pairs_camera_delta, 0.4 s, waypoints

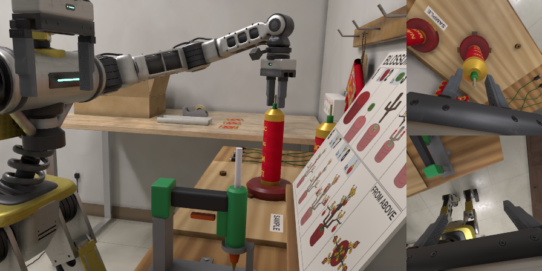R -207 -73 526, -2 98 20, -33 18 -93, 110. L 204 -93 1024, -2 98 20, -35 -19 92, 45. Base. Camera 392, 2 -98 -20

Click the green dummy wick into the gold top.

R: position x=+0 y=+0 z=+0 | L: position x=+0 y=-24 z=-1 rotation rx=+0.1 ry=+0.0 rz=+0.1
